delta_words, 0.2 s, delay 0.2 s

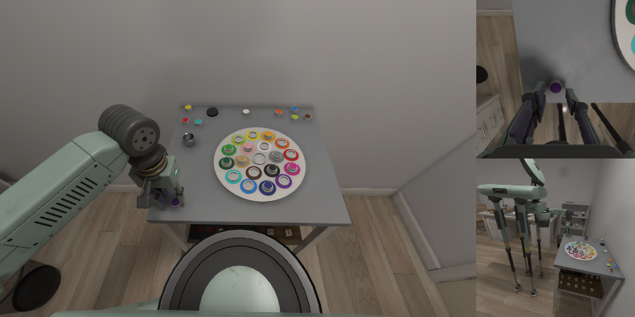R -176 474 230, 0 100 0, 100 0 -2, 36. Base. Head 1 53. Camera 1325, 0 80 60, 100 0 0

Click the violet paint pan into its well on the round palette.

R down 4 tipaway 0 B500500500 E499500
